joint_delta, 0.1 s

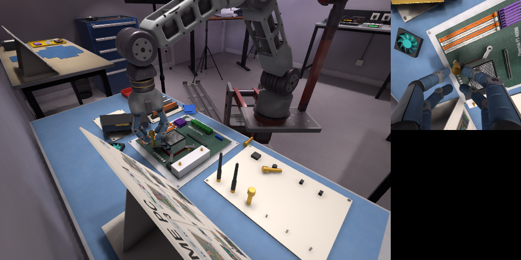R joints 54 33 80 1 67 -166, 690 -507 84, 1 0 -100, -38 93 0, 21, tips 18 -18 146, 18 19 146, -18 14 145, -18 -14 145. Torso joints 260. Base. Camera 1159 -365 439, -81 -1 -59, -1 100 -1

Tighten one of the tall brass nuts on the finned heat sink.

R500501499499501501501t500499500i500500501m500504501r500496501 B500500500
